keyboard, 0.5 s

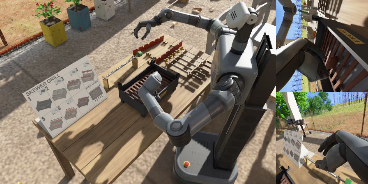R 5 871 1282, -39 63 -67, -91 -15 38, 24, tips 17 27 124, 25 67 125, 6 67 124, -14 68 121. L 63 1034 1036, -45 75 48, -71 3 -71, 34, tips 17 -22 123, 26 -72 125, 6 -72 125, -13 -40 66. Base. Camera 1165, -1 73 68, 100 1 0

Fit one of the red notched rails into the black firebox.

R> d1 L> d4 r68 s70 i1 j1
